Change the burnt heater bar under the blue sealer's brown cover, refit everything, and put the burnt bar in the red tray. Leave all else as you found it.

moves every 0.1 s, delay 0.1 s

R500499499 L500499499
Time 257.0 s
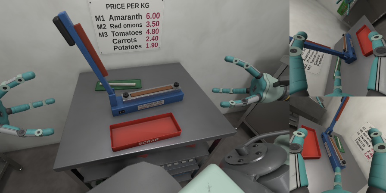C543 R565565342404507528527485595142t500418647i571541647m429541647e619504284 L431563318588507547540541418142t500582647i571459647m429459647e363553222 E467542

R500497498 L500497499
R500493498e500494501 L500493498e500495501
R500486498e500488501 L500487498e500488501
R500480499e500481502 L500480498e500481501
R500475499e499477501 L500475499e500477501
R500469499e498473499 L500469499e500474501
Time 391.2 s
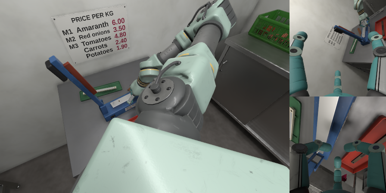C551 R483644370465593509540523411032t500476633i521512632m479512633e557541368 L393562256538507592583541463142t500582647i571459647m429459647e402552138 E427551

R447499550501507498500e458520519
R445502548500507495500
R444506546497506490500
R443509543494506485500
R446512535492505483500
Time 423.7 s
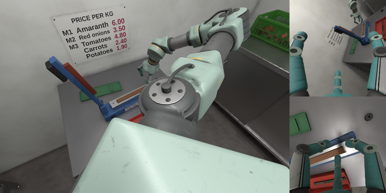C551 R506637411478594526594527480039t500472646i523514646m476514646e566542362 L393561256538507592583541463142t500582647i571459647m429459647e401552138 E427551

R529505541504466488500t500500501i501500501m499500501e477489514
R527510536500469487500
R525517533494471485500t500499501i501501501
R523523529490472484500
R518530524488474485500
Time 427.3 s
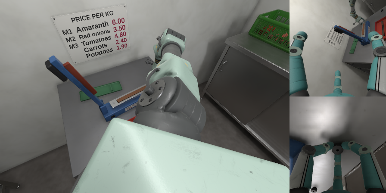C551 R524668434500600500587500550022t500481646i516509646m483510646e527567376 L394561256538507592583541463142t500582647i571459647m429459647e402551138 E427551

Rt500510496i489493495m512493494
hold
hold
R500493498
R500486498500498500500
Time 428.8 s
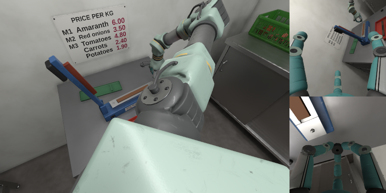C551 R518644419500599515515485598021t500481646i515509646m484509646e554541369 L394561256538507592583541463142t500582647i571459647m429459647e402551138 E427551

R486487464488460497500e501496499
R490499474490473499500e498505502
R494505485494484500500e496506503
R499506494t500510496i490493495m511492494
hold
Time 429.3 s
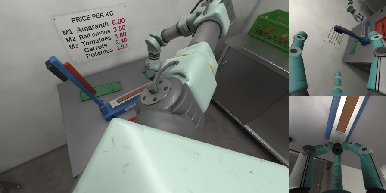C551 R512640405500600500458500591021t500481646i515509646m484510646e555539368 L394562256538507592583541463142t500582647i571459647m429459647e402552138 E427551

R501499498
hold
hold
R501499499t500510496i491493495m510493495
R500501499
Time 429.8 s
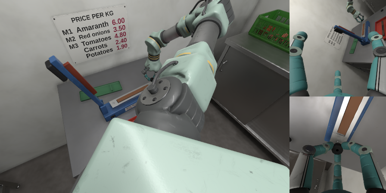C551 R512641405500600500458500591021t500481646i516509646m483509646e555539368 L394561256538507592583541463142t500582647i571459647m429459647e402551138 E427551

R499504499
R499505498i492493496
R500505498m509493495
R501505498
R501505499501499500500i492494495
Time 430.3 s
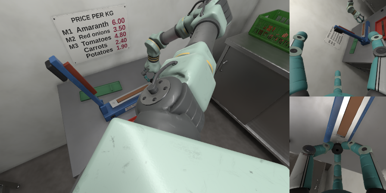C551 R512643405500600500458500591022t500481647i516509646m483509646e554540369 L394561256538507592583541463142t500582647i571459647m429459647e402551138 E427551

R501505499t500509496
R500505499
R500505499
R500505499t500510496i491493496m510492495
R501505499
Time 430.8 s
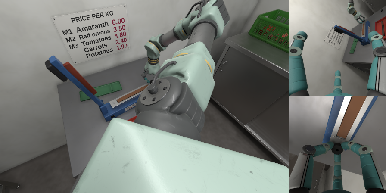C551 R512646405500600500457500590022t500481647i516509646m483509646e552541370 L394561256538507592583541463142t500582647i571459647m429459647e402551138 E427551

R501504499t500511495i490493495m510492494
Ri491493495m510492495
Rt500510495m509492495
Rm510492495
hold
Rm510492494
R501498498500504500500t500513494i488491493m514490492
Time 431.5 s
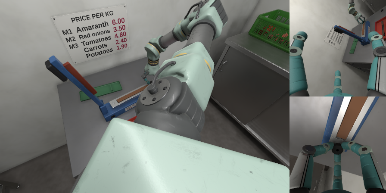C551 R512648405500600500457500590022t500481646i516509646m483509646e552542370 L394561256538507592583541463142t500582647i571459647m429459647e402551138 E427551

R501498498500517500500t500514494i486490492m515489491
R501498499500533501500
R500498499500549501500t500513494i487490492m514489492
R501498499500558501500t500512494m513489492e501503500
R500498499499562500500t500509496i492493495m509492495
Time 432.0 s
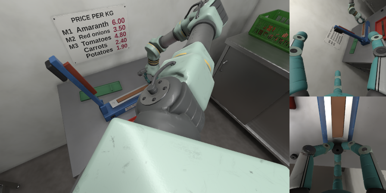C551 R512648405500600500500500600021t500481646i516509646m484510646e552542370 L394561256538507592583541463142t500582647i571459647m429459647e402551138 E427551

R500498499499563500500t500510496i491492495m510491495
R500498499500564500500t500511495i489491494m511490494
R501498499500564500500t500513494i487491493m513489492e501504500
R501498499500564500500
R501498500500564500500
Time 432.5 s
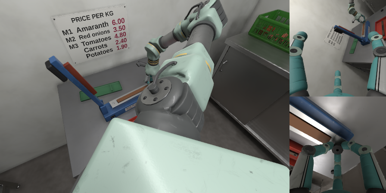C551 R512648405500600500584500555021t500481646i516509646m483509646e552543370 L394562256538507592583541463142t500582647i571459647m429459647e402552138 E427551

R501498500500564500500
R501498500500564500500
R501498499500564500500
R501498499500564500500e501503500
R501498499500563500500
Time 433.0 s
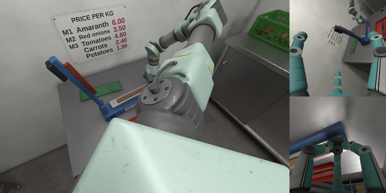C551 R512648405500600500591500459021t500481646i515509646m483509646e552543370 L394562256538507592583541463142t500582647i571459647m429459647e402552138 E427551

R501498500500563500500
R501498500500564500500i489490493m514490492
R501498499500564500500e501504500
R501498499500564500500
R501498499500564500500
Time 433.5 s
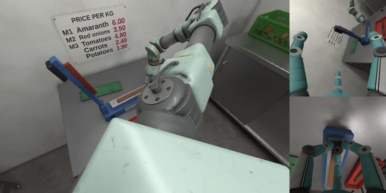C551 R512649405500600500514500401021t500481646i515509646m483509646e553544370 L394562256538507592583541463142t500582647i571459647m429459647e402552138 E427551

R501498499500564500500
R501498499500564500500
R501498499500564500500
R501498499500564500500e501504500
R501498499500564500500
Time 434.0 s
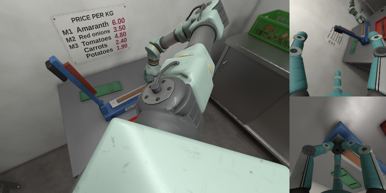C551 R512648405500600500424500435021t500481646i516509646m483509646e553544370 L394561256538507592583541463142t500582647i571459647m429459647e402551138 E427551

R501498499500564500500
R502498499499564500500
R501499499499561500500t500509496i492493495m509493495
R501498499500555500500t500502499i498498499m502498499e501504500
R501498498500543500500t500499500i501500500m499500500
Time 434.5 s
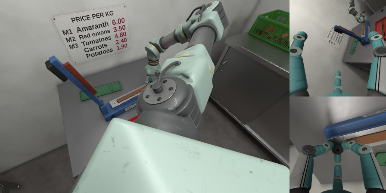C551 R512649405500600500406500534022t500481646i517509646m484510646e554545369 L394562256538507592583541463142t500582647i571459647m429459647e402551138 E427551

R501498498500526500500t500497500i501501500m498501500
Rt500497500i502502500m497501500
Rt500496500i504502500m496501500
Rt500496500i504503500m496501500
hold
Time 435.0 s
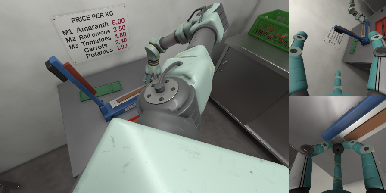C551 R512649405500600500417500555030t500477646i520511646m480512646e554545369 L394562256538507592583541463142t500582647i571459647m429459647e402552138 E427551

hold
R500497499500485501500
R500496499500470501500
R501495500501453500500
R501496499501443500500
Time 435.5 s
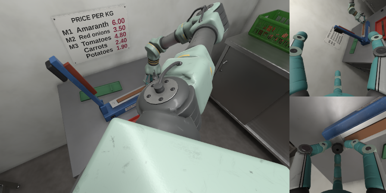C551 R512648405500600500406500534035t500475646i522513646m478513646e554545369 L394562256538507592583541463142t500582647i571459647m429459647e402552138 E427551

R501497499501438500500
R501498499500436500500e498500501
R501498499500436500500
R501499499500436500500
R500499499501436500500
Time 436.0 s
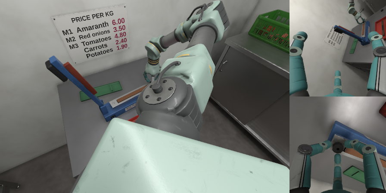C551 R512647405500600500419499442035t500475646i522513646m478513646e554544369 L394562256538507592583541463142t500582647i571459647m429459647e402552138 E427551

R500499499501436500500e498501501
R500498498501435500500
R501498498501436500500
R501498499501436500500
R501498499500436500500
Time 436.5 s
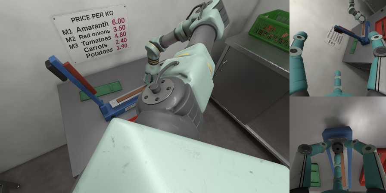C551 R512647405500600500516500401035t500475646i522513646m478513646e553543369 L394561256538507592583541463142t500582647i571459647m429459647e402551138 E427551

R501498499500435500500e499503501
R501498499501436500500
R500498499501436500500
R501499499501436500500
R500499499500435500500
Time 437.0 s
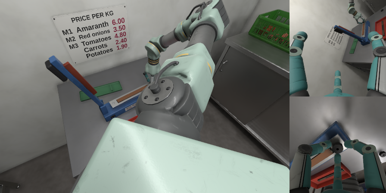C551 R512647405500600500592500461035t500475646i522513646m478513646e553543370 L394561256538507592583541463142t500582647i571459647m429459647e402551138 E427551

R501499499500436500500
R500498499501436500500e498500501
R501498499501436500500
R501498498501436500500
R501498498500436500500e499503501
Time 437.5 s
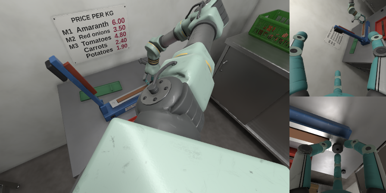C551 R512647405500600500587500549035t500475646i522513646m478513646e552542370 L394561256538507592583541463142t500582647i571459647m429459647e402551138 E427551

R501498499500436500500
R500499499500435500500
R501499499501435500500
R500500499501437500500t500503500i497498500m503498500
R501500499500444500500t500504500i496498500m504498500
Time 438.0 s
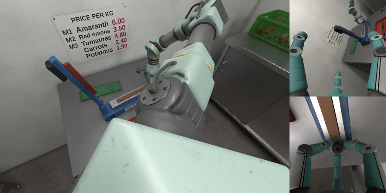C551 R512647405500600500495500600034t500475646i522513646m478512646e552541370 L394561256538507592583541463142t500582647i571459647m429459647e402551138 E427551

R500500499500454500500t500504500i496498500
R501500499500471500500t500504500i496498500m504498500
Rt500502500i498499500m502499500
R501499498500496500500t500503499i495497498m505497498
Rt500507497i491494495m509495495
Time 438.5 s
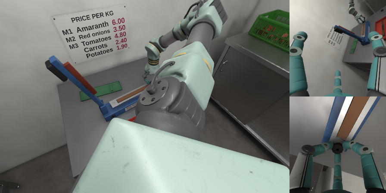C551 R512648405500600500454500589025t500479646i518511647m482510646e551541370 L394561256538507592583541463142t500582647i571459647m429459647e402551138 E427551

hold
Rt500507497i491493495m509495495
R501498499m509495496
R501498499500508500500
R501498498500522500500e501503500
R501498498500539500500t500507497i491494496
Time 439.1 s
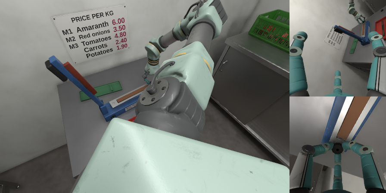C551 R512648405500600500455500589022t500481646i517510646m484509645e551541370 L394561256538507592583541463142t500582647i571459647m429459647e402551138 E427551

R500498498500552500500
R500498497500560500500t500508496i489494494m509493495
R500498497500563500500t500508497i489494495m508493496e501504500
R500498498500564500500t500509496i488493494m509492494
R499498498500564500500t500510496i486492493m511491494
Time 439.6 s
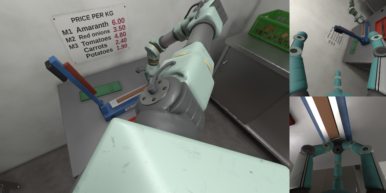C551 R512648405500600500531500595022t500481645i517510646m485510645e552542370 L394561256538507592583541463142t500582647i571459647m429459647e402552138 E427551

R499498498500564500500m512490493
R499498498500564500500
R499498498500564501500i486491492
R499498499500564501500e501504500
R499498499500564500500
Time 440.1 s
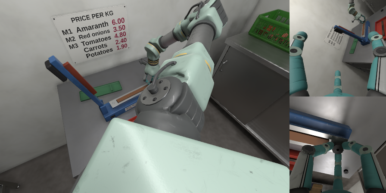C551 R512648405500600500597500525021t500481645i516510646m485510645e552542370 L394561256538507592583541463142t500582647i571459647m429459647e402551138 E427551

R498498499500565500500
R498498499500565500500
R498498500500564501500
R499498500500564501500e501504500
R499498500500564500500
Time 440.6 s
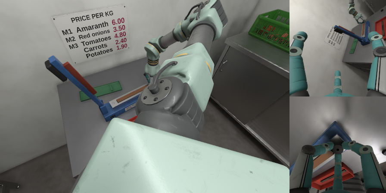C551 R512648405500600500572500431021t500481646i517510645m485510645e552543370 L393561256538507592583541463142t500582647i571459647m429459647e402551138 E427551

R499498500500564500500
R499498501500564500500t500510495m511489493
R500498501500564501500
R500498501500564501500e501504500
R500498501500564500500
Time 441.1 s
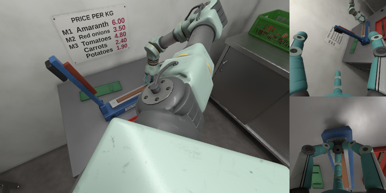C551 R512648405500600500480500402021t500481645i517510645m485510645e552543370 L394561256538507592583541463142t500582647i571459647m429459647e402551138 E427551

R500498501500565500500
R501498500500565500500
R501498500501564500500
R501498500500564500500e501503500
R501498500500564500500
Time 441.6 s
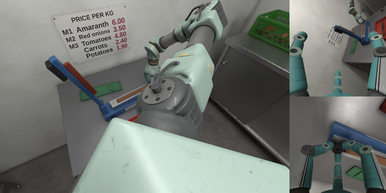C551 R512648405500600500406500465021t500481645i516510645m485509645e553544370 L394561256538507592583541463142t500582647i571459647m429459647e402551138 E427551

R502498500500560501500t500506498i493496497m505495497
R502498499500553500500t500501500i500501500m500501500
R502498499500538500500t500499500i501501500m499501500
R501498499500521500500t500497500i502501500m498501500
Rt500496500i502501500m497500500
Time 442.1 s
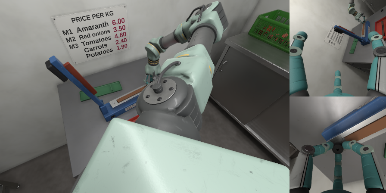C551 R512649405500600500414500552025t500480646i519511646m484511646e553545370 L394562256538507592583541463142t500582647i571459647m429459647e402552138 E427551

hold
Rt500499500m497501500
Rt500499500i502501500m497502500
R500498498500492500500t500498500
R500497498500478500500m497501501e500501500
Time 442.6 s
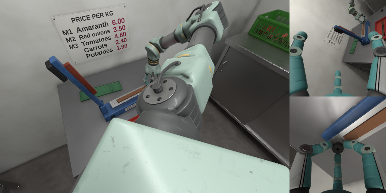C551 R512648405500600500416500554031t500476646i521512646m480512646e553545369 L394562256538507592583541463142t500582647i571459647m429459647e402552138 E427551

R500496498501462500500i501501501m498501501
R500496498501448500500t500499501
R500496498501440500500
R501497498500437500500e499502501
R501498499500436500500
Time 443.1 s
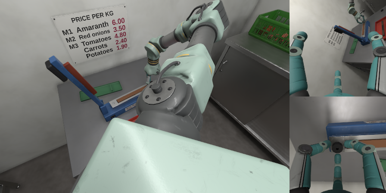C551 R512648405500600500403500478036t500474647i522513647m478513646e554544369 L394562256538507592583541463142t500582647i571459647m429459647e402552138 E427551

R501499499500436500500
R501499499501436500500
R500499499501436500500
R500498499501436500500
R500498499500436500500e498501501
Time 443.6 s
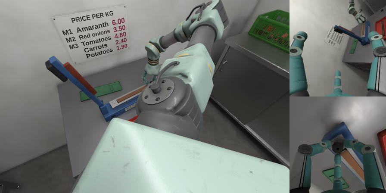C551 R512648405500600500467500406036t500474647i522513647m478513646e553543370 L394562256538507592583541463142t500582647i571459647m429459647e402552138 E427551

R501498499500436500500
R501498499501436500500
R501498498501436500500
R501498498501435500500e499502501
R501499499500436500500
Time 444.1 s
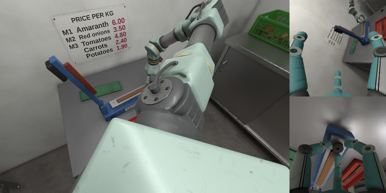C551 R512647405500600500554500416036t500474647i522513647m478513646e553543370 L394562256538507592583541463142t500582647i571459647m429459647e402552138 E427551

R501499499500436500500
R500499499500436500500
R500498499501435500500
R500498499501436500500
R501498498501436500500e500501500
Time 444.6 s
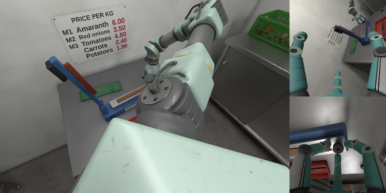C551 R512648405500600500600500501036t500474647i522513647m478513646e552542370 L394562256538507592583541463142t500582647i571459647m429459647e402552138 E427551

R501498498500436500500
R501499499500436500500
R501498499500436500500
R501498499500436500500
R500499499501436500500e498500501
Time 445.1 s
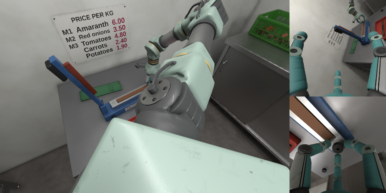C551 R512647405500600500553500585036t500474647i522513647m478513646e552542370 L394561256538507592583541463142t500582647i571459647m429459647e402551138 E427551

R500500499501436500500
R501500499500440500500t500506500i495497500m504498500
R501500499500447500500
R501500499500462500500t500506500i495497500m504497500e499503501
R500500498500479500500t500504500i496498500m504497500
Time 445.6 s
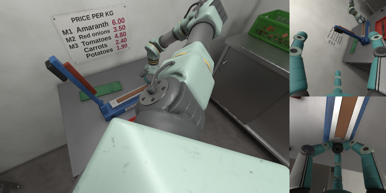C551 R512648405500600500464500593027t500479647i518511647m481511647e551541370 L394561256538507592583541463142t500582647i571459647m429459647e402551138 E427551

Rt500504498i495497498m504498498
R501499499t500508496i491494495m509495496
Rt500507497i492495496m508496496
Rt500507497i492495496m509495496
Rt500508496i491495495m510495495
R501498499501502500500
